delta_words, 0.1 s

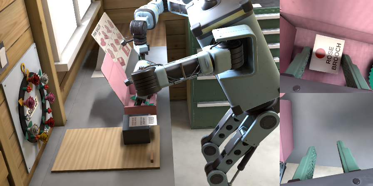R -54 799 1757, 0 100 0, -29 0 96, 40. L -93 900 1481, -38 93 3, 5 -1 100, 59. Base. Camera 920, -4 48 87, 100 8 0

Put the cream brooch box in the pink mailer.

R right 0 L right 0 tipaway 0 open 3 B500500500
